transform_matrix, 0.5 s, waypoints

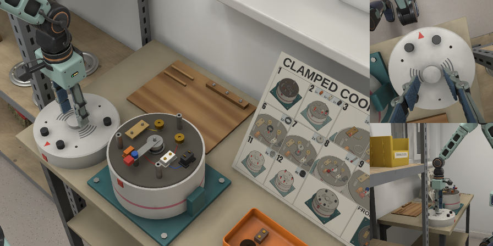R 393 237 811, 0 0 -100, -10 99 0, 54. Base. Camera 43 -602 1754, 42 51 -75, 76 -65 -2
matrix: -0.995 -0.104 0.003 0.393 -0.104 0.995 -0.004 0.237 -0.003 -0.004 -1.000 0.811; gripper: 0.054
base: 0.000 0.000 0.000

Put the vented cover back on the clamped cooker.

matrix: -0.994 -0.113 0.003 0.394 -0.113 0.994 -0.003 0.237 -0.003 -0.003 -1.000 0.791
